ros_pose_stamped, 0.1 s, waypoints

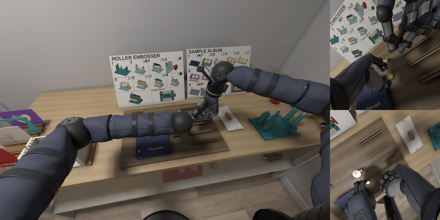R 482 -206 136, -22 68 -69, 21 -66 -72, 2, tips 15 38 124, 24 55 126, 6 55 125, -10 40 66, -21 39 60. L 478 -125 60, 0 0 -100, -100 1 0, 33, tips 15 -23 124, 23 -71 125, 6 -71 125, -10 -40 66, -21 -39 60. Base. Head -10 46. Camera 130 -14 575, 69 -12 -72, -17 -98 0
right_pose: {position: {x: 0.4820, y: -0.2063, z: 0.1360}, orientation: {x: -0.910, y: -0.141, z: 0.061, w: 0.386}}
right_gripper: {position: 0.0020}
right_thumb: {thumb_x: 0.0152, thumb_y: 0.0381, thumb_z: 0.1241}
right_index: {index_x: 0.0238, index_y: 0.0549, index_z: 0.1257}
right_middle: {middle_x: 0.0058, middle_y: 0.0554, middle_z: 0.1252}
right_ring: {ring_x: -0.0096, ring_y: 0.0398, ring_z: 0.0660}
right_little: {little_x: -0.0214, little_y: 0.0391, little_z: 0.0595}
left_pose: {position: {x: 0.4784, y: -0.1254, z: 0.0600}, orientation: {x: -0.703, y: 0.711, z: -0.001, w: 0.000}}
left_gripper: {position: 0.0333}
left_thumb: {thumb_x: 0.0151, thumb_y: -0.0228, thumb_z: 0.1241}
left_index: {index_x: 0.0234, index_y: -0.0709, index_z: 0.1254}
left_middle: {middle_x: 0.0063, middle_y: -0.0712, middle_z: 0.1252}
left_ring: {ring_x: -0.0095, ring_y: -0.0399, ring_z: 0.0658}
left_little: {little_x: -0.0210, little_y: -0.0391, little_z: 0.0599}
base: {forward: 0.0000, left: 0.0000, turn_left: 0.000}
head: {pan: -0.175, tilt: 0.799}

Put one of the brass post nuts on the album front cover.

right_pose: {position: {x: 0.4819, y: -0.2061, z: 0.1358}, orientation: {x: -0.909, y: -0.143, z: 0.063, w: 0.386}}
right_thumb: {thumb_x: 0.0154, thumb_y: 0.0376, thumb_z: 0.1240}
right_middle: {middle_x: 0.0058, middle_y: 0.0555, middle_z: 0.1252}
right_ring: {ring_x: -0.0097, ring_y: 0.0398, ring_z: 0.0658}
right_little: {little_x: -0.0212, little_y: 0.0391, little_z: 0.0596}
left_pose: {position: {x: 0.4787, y: -0.1246, z: 0.0548}, orientation: {x: -0.703, y: 0.711, z: -0.002, w: 0.000}}
left_gripper: {position: 0.0307}
left_thumb: {thumb_x: 0.0151, thumb_y: -0.0248, thumb_z: 0.1241}
left_index: {index_x: 0.0234, index_y: -0.0689, index_z: 0.1254}
left_middle: {middle_x: 0.0063, middle_y: -0.0692, middle_z: 0.1252}
left_ring: {ring_x: -0.0096, ring_y: -0.0398, ring_z: 0.0656}
left_little: {little_x: -0.0216, little_y: -0.0389, little_z: 0.0592}
